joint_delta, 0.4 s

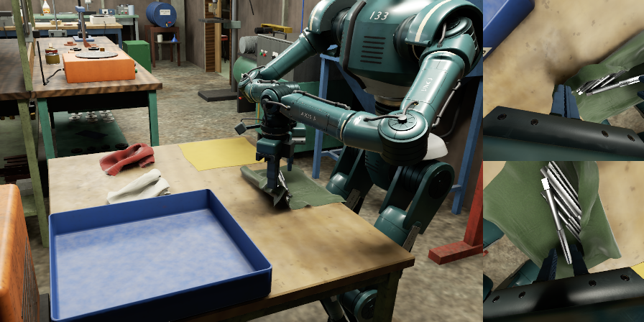R joints 47 23 -77 117 52 -101 17, 308 -42 49, -1 -1 -100, 93 -38 0, 26. L joints 56 30 -73 105 61 -95 19, 410 92 71, 1 0 -100, -77 -64 -1, 1. Torso joints 434. Base. Camera 873 958 518, -37 -85 -37, -92 40 2

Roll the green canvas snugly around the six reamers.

L500500500500500499500499 B500500500
